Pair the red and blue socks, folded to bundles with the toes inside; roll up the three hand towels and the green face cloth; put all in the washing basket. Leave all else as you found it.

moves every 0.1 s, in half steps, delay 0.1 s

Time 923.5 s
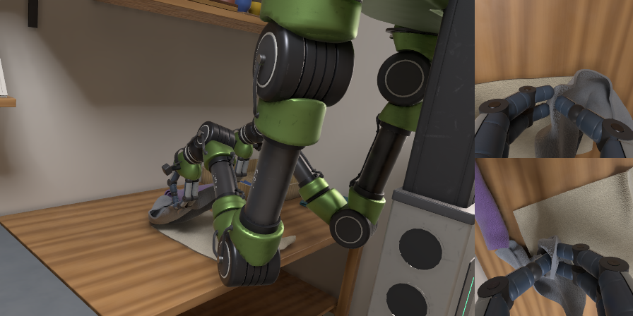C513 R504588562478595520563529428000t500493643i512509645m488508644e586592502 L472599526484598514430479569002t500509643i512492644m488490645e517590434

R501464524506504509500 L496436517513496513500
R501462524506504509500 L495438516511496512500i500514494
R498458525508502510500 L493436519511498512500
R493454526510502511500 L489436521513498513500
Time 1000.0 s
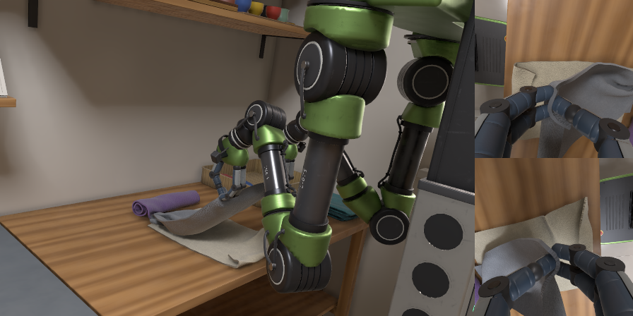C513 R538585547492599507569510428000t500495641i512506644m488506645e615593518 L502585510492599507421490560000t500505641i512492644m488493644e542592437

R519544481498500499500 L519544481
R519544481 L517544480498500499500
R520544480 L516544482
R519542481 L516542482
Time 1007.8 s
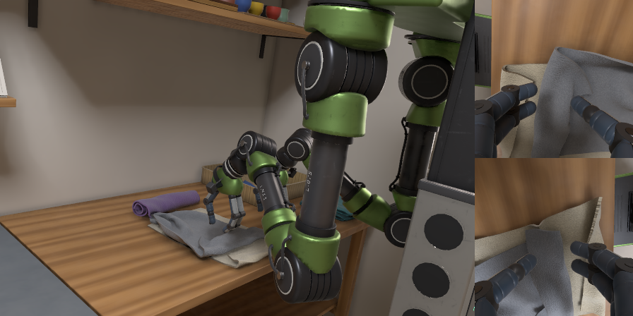C513 R536607549497600502569503428037t500472646i512527647m488527647e623592516 L503606514497600502420496560038t500528646i512473647m488473647e545592431

hold
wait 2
R501500498
R499500497
hold
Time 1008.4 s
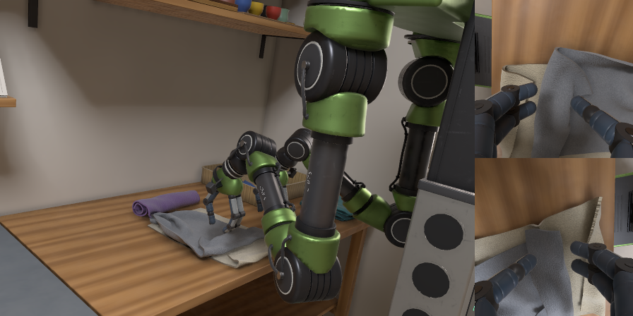C513 R536607549497600502569503428037t500472646i512527647m488527647e623592515 L503607514497600502420497560038t500528646i512473647m488473647e545592431

hold
hold
R519506486502498501500t500501500m500499500 L523508486500502500500t500499500
R536514473 L545516474502504501500
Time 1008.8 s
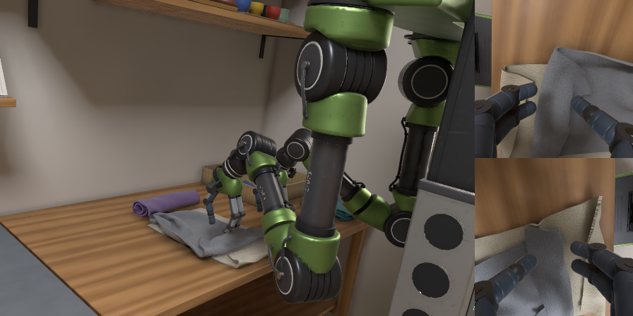C513 R536607549497600502569503428037t500472646i512527647m488527647e623592516 L503607513497600502420497560038t500528646i512473647m488473647e545592431

R550520463501496503500t500504499i500497499m500497499 L562522466502506501500t500496499i500503500m500503500
R554522461501496503500t500502500i500497500m500497500 L566522464501508503500t500498500
R550524463502496501500t500504499m500497499 L561524465501508503500t500496499i500503499
R544526469502496501500t500500501m500499500 L554528468502508501500t500500501i500501500
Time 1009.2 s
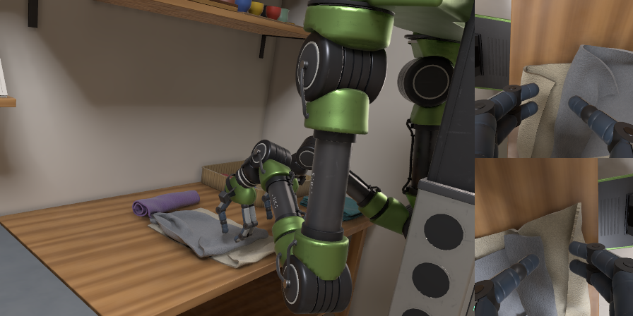C513 R544610543496600503570505429032t500475645i512525646m488524646e634591514 L513610508496600503423495563033t500525645i512475647m488475646e547591421

R531532477 L541532477t500501500
R523536484t500499500 L530536483t500501500
R515540491 L518540490
R509540497 L510540495
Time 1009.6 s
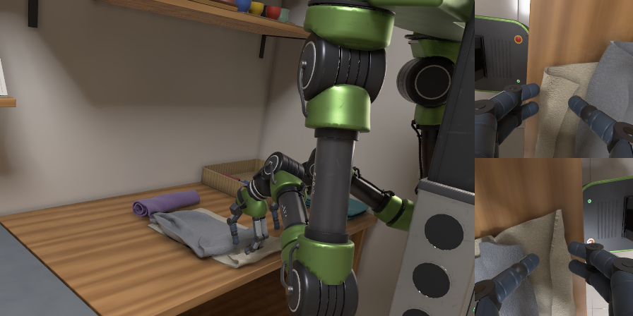C513 R549615539496600504571506430032t500475646i512524646m488524646e645588513 L519615504496600504424494565032t500525645i512476647m488476646e547589411

R506538499 L507536497
R503534499 L503532499
R501530498 L501528498
R501526498 L501522498
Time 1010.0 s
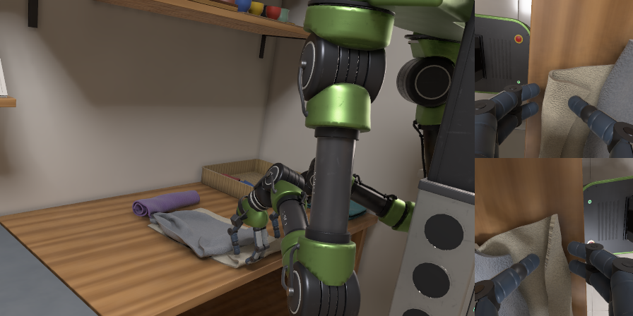C513 R550622539496600504572505430031t500475645i512524646m488524646e648587513 L521622504496600504424495565032t500525645i512476647m488476646e547589408

L501514498
hold
hold
R500500500
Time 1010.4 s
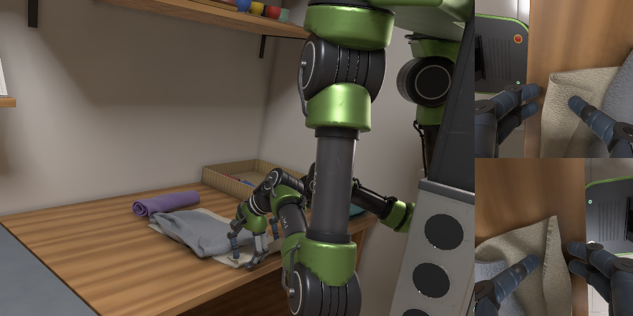C513 R550625539496600504572506430032t500475645i512524646m488524646e649587513 L521625504496600504424495565032t500525645i512476647m488476646e547588407

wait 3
L500500500
R500500500
hold
L500500500
hold
hold
R500500500 L500502500
R500502500 L500504500
R500506500t500501500i500499500 L500506500t500499500i500502500m500501500
R500506500t500506498i500495499m500496499 L500506500t500494499i500505499m500505499
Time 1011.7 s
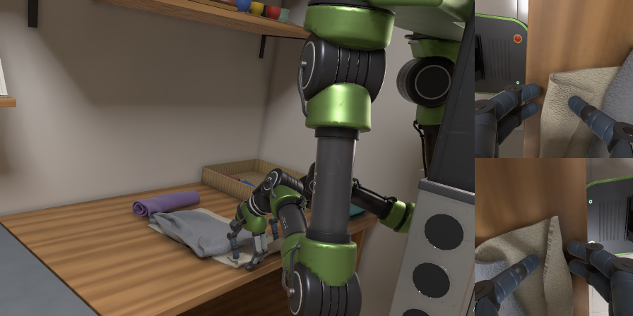C513 R550625539496600504572506430032t500475645i512524646m488524646e649587513 L520625504496600504425495565032t500525645i512476647m488476646e547588407

R500508500t500502500i500499500m500499500 L500506500t500498500i500502500m500502500
R500508500t500506498i500495499m500495499 L501506498t500493498i500505499m500505499
R501508498t500510497i500492498m500492498 Lt500499500i500501500m500500501
Rt500509497 L501504498t500497499i500503499m500503499
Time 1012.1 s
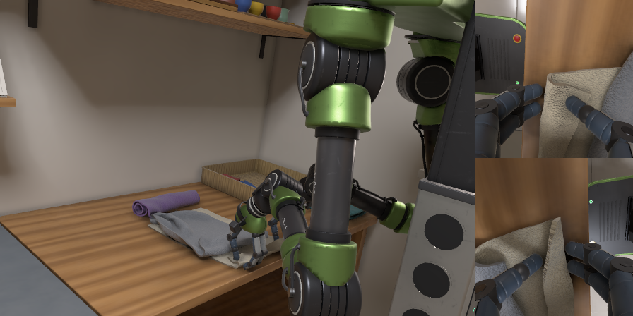C513 R550627539496600504572506430025t500479644i512521646m488522646e649587513 L520626504496600504424494565025t500521645i512479646m488479646e547588407

Rt500504499i500495499m500496499 Lt500498500m500502500
R500504500t500500502i500499501m500499501 L500504500t500499500i500501500m500501500
Rt500498502i500501501m500501501 L501506498t500500501i500499501
R500504500t500497502i500502501m500502501 Lm500499500
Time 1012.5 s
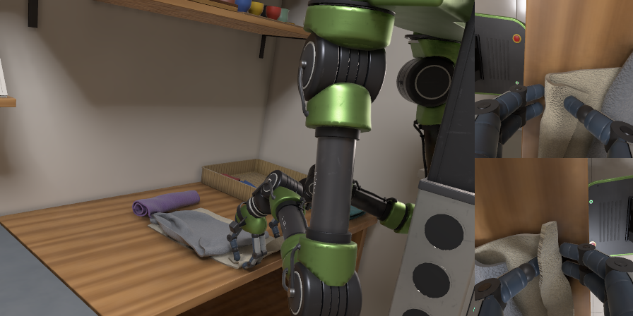C513 R550627539496600504571506430012t500486643i512515645m488515645e649587513 L520626504496600504425494565021t500520644i512481646m488481646e547588407

Ri500501501m500501501 L501504498t500501501
Ri500502501
Rt500496502m500502502 Lt500497500i500503500m500502500
Rt500495502i500503501m500503501 L500506500t500496499i500503499m500503499
Ri500503502m500503502 Lt500492498i500506498m500506499
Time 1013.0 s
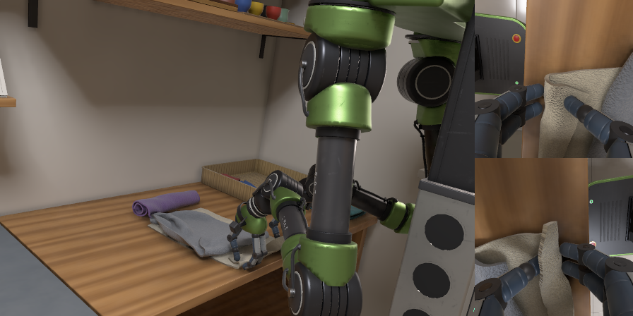C513 R550627539495600504572506430013t500485644i512515645m488515645e649587513 L520626504496600504425494565021t500520645i512481646m488481646e547588407

Rt500495502i500504502 Lt500487496i500509497m500509498
Rt500499501i500501501m500501501 Lt500483493i500513495m500513495
Rt500505498i500497499m500497499 Lt500485494i500512496m500512496
R501504498t500510497i500493498m500493498 Lt500491497i500508498m500508498
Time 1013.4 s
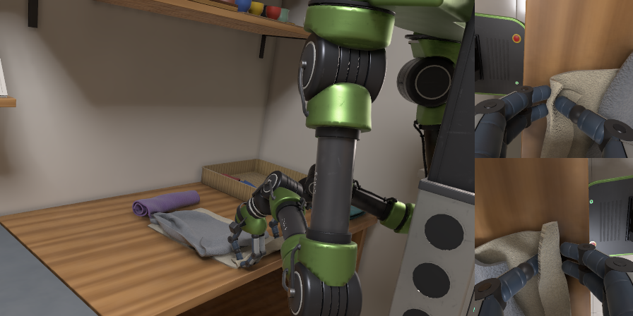C513 R550627539495600504572506430015t500484644i512515646m488516646e649587513 L520627504496600504425494565003t500509641i512490643m488489644e547588407

Rt500510497 L498504499t500495499i500504499m500505499
R500504500 Lt500497500i500503500m500503500
Rt500503499 Lt500499500i500501500m500502500
R500504500t500501500i500500501m500498500 Lt500501501i500500501m500501500
Rt500499501i500501501m500499500 Lt500502502i500500501m500500501
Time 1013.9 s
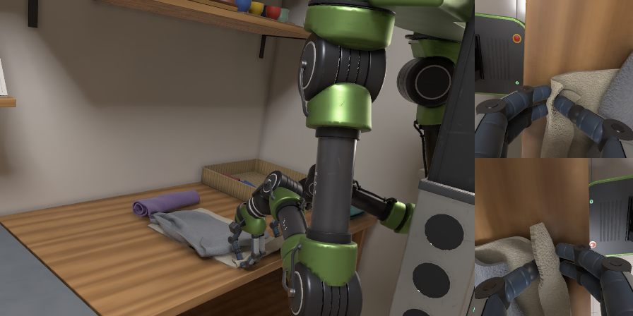C513 R550627539495600504572506430004t500490643i512510644m488512645e649587513 L520627504496600504425494565004t500509642i512489645m488488645e547588407

R500506500t500498502i500502501m500500501 Lt500503502i500499501m500499501
Rt500497502i500502501 Lt500504502
Rt500501500i500500501m500498500 Lt500502502i500501500m500501500
R500506500i500499500 Lt500502502
Rt500505499i500496499m500495499 Lt500499500i500504499m500504499
R500504500t500509496i500493497m500491497 Lt500495498i500507497m500508497
Rt500515493i500488495m500486495 Lt500489495i500512495m500512495
Rt500517491i500487494m500485494 Lt500486493i500514494m500514494
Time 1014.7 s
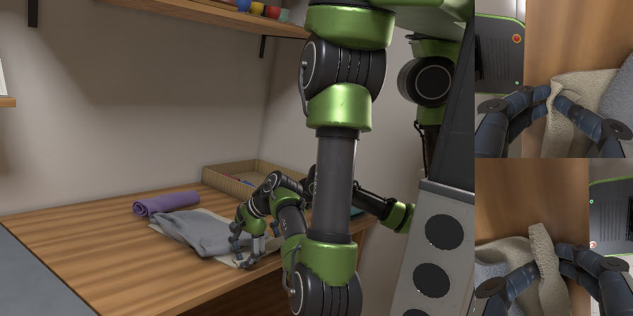C513 R550627539495600504571506430001t500491643i512508644m488511645e649587513 L520626504496600504425494565003t500509643i512489645m488488646e547588407

R503506499t500518490i500487494m500484493 L498504499t500482491i500516493m500517493
Ri500486494 Lt500482490i500517492m500517492
Lm500517492
Rm500485493 L500506500t500482490
hold
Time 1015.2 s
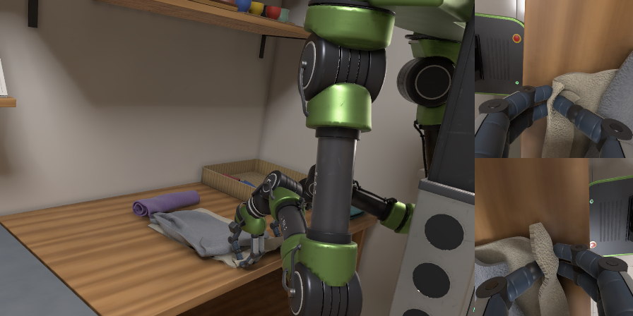C513 R550627539495600504572506430000t500493642i512507644m488509645e649587513 L520626504496600504425494565001t500508642i512491645m488489645e547588407

R500506500
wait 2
R505490496 L499492497498498499500
R507474493 L500478496
R505462492498502499500t500518491 L499466497498496499500
R503456492m500485493 L498462499500496500500
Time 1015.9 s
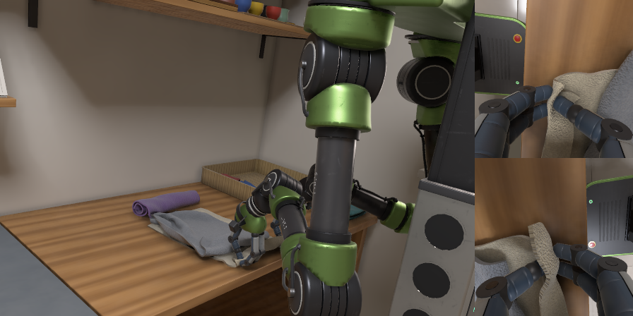C513 R551626539496600504572506430000t500493642i512507644m488508645e650587513 L520625504496600503424495565001t500508642i512491645m488490645e547588407

R496456500 L492460505
R488456507501502498500t500518490i500486493 L486460507
R481458514m500484493 L481460514
R477460516i500485493 L477462516
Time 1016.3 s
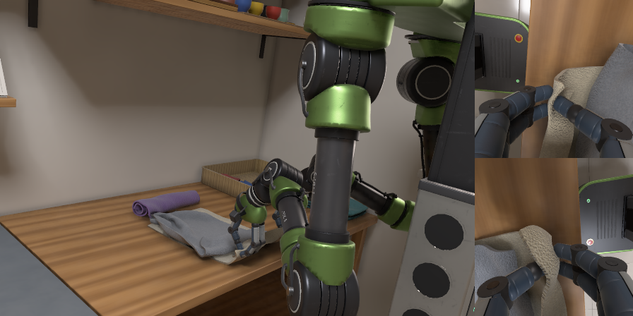C513 R550618538496600503571505430000t500494642i512507644m488509645e647588513 L519618505496600503423495563000t500508642i512491645m488490645e547589410

R475460520 L475462520
R474462521 L475462520
R471460522 L473462523
R470462524501500503500 L470462524501500503500
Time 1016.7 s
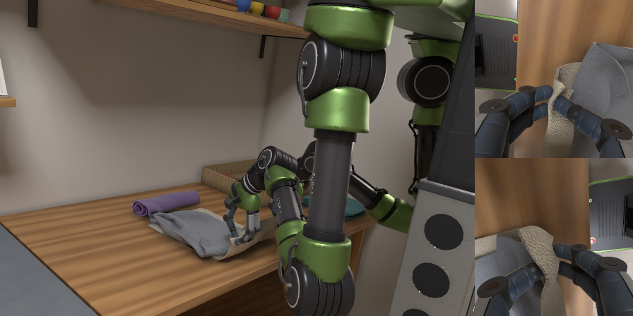C513 R546612541497600504570505429000t500494642i512507644m488508645e638590514 L515613507496600503423495563000t500508642i512491645m488490645e547591417

R467462526502500504500 L468464524502500504500
R465462528 L467464526502498504500
R464464527503500502500 L467464526502500504500
R465464525503500502500 L467464526502500504500
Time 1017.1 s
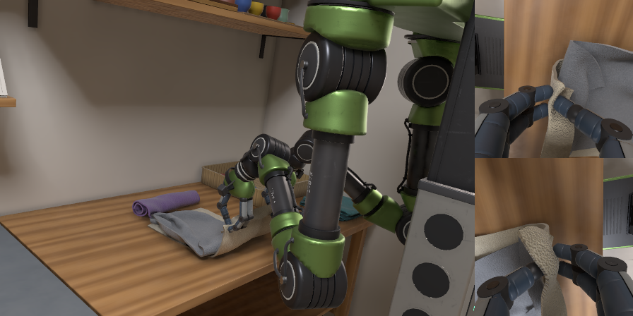C513 R540605546495600504570506429000t500494642i512507644m488508645e629592515 L509606512495600504423494563000t500508642i512491645m488490645e546592426

R467468526503500502500 L468468527502500504500
R469470525504500505500 L469470525504500505500
R471472526 L472472525
R472472525504500505500 L472472525504500505500
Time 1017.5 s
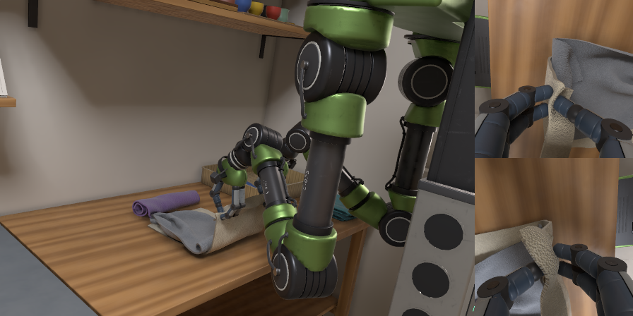C513 R534599551494600506570509429000t500494642i512507644m488508645e619593517 L503600517493600505423491563000t500508642i512491645m488490645e544593434

R472474525 L472474525
R472474525502500504500 L472474525503500502500
R471474526502500504500 L472474525503500502500
R472476525504500505500 L473476523504500505500
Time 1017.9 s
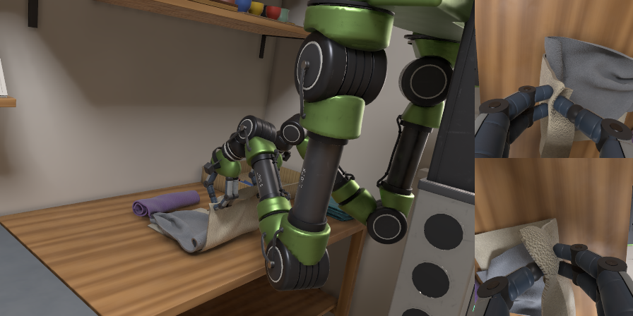C513 R529595556492599507570511430000t500494642i512507644m488508645e612592519 L498596522491599507423489563000t500508642i512491645m488490645e541592441

R482482517 L482482517
hold
hold
hold
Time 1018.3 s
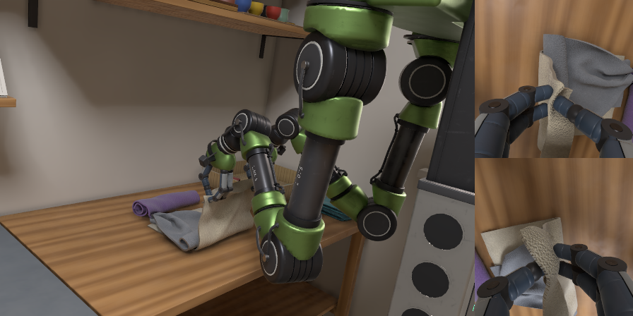C513 R525592559490599509570514430000t500493642i512507644m488508645e607592520 L494592525489599509423486563000t500508642i512491645m488490645e539592446

hold
hold
hold
hold
hold
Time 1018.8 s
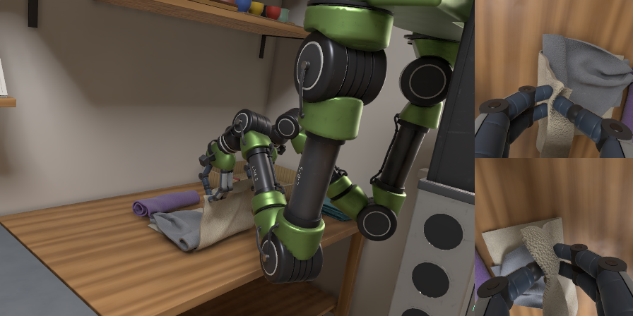C513 R525592559490599509570514430000t500493642i512507644m488508645e607592520 L494592525489599509423486563000t500508642i512491645m488490645e539592446

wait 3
R499498502 L497498501
R486490510502500501500 L486490510502500501500
R474480521503500502500 L474482521503500502500
R463474528 L464474529505500503500
R461472532504500505500 L461472532
